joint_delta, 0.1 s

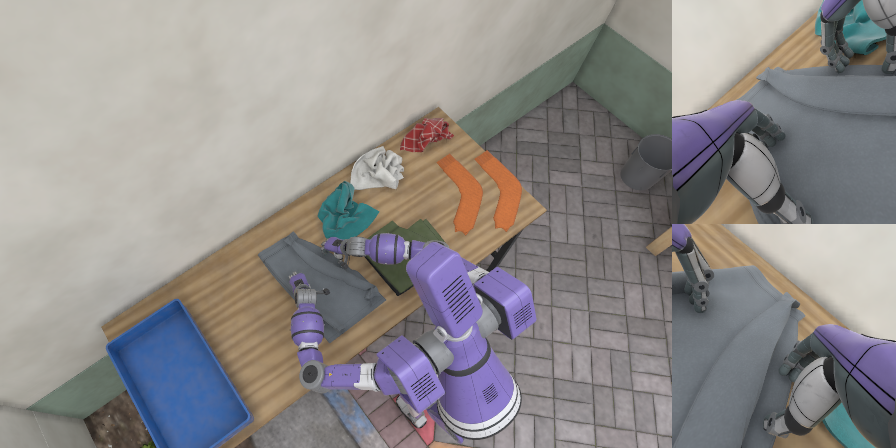R joints 84 2 -69 53 36 -49 37, 641 83 17, 0 9 -100, 95 32 3, 50, tips 15 14 125, 21 79 125, 4 80 125, -12 80 122. L joints 72 49 -58 86 48 -49 26, 594 256 20, 0 -1 -100, -98 19 0, 90, tips 15 5 124, 21 -99 125, 4 -99 126, -13 -100 122. Torso joints 425. Base. Camera -62 449 1983, 37 -21 -90, -58 -82 -5

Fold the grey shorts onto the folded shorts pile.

R496499498497495506503499t500499500i500500500m500501500r500501500 L498506502491512509485499t500500500i500500500m500501500r500500500 B500500500
